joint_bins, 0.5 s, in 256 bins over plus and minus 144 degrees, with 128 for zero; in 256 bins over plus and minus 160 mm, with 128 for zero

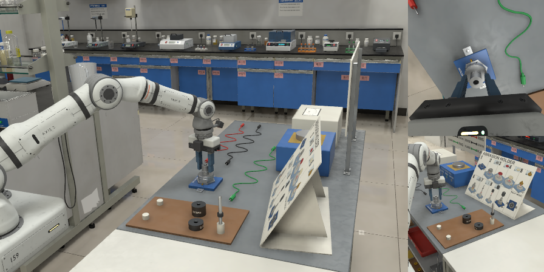R joints -55 59 55 -1 66 162, 475 587 68, 1 0 -100, 96 -29 1, 40. Torso joints 515. Base. Camera 1007 -760 677, -35 88 -32, 93 36 -4

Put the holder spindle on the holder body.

131 113 151 130 113 126 85 128 128 128 128
